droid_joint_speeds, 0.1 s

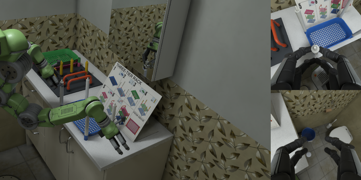R joints 58 -28 67 80 30 -98 95, 345 -617 140, 33 -52 -79, -59 -77 26, 49, tips 19 -32 146, 18 33 147, -18 32 147, -18 -33 147. L joints -40 -32 68 96 136 123 -132, 408 -77 182, 42 -34 -84, -63 -78 0, 12, tips 19 12 145, 18 -16 146, -18 -5 145, -18 3 145. Torso joints 748. Base. Camera -521 -1215 1142, 70 47 -54, 62 -77 14

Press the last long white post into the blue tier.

[0.00, 0.00, 0.00, 0.00, 0.00, 0.00, 0.00, 0.61, 0.000, 0.000, 0.000, 0.000, 0.000, 0.000, 0.000, 0.000, 0.000, 0.000, 0.000, 0.000, 0.00, 0.00, 0.00, 0.00, 0.00, 0.00, 0.00, 1.00, 0.000, 0.000, 0.000, 0.000, 0.000, 0.000, 0.000, 0.000, 0.000, 0.000, 0.000, 0.000, 0.000, 0.000, 0.000, 0.00]
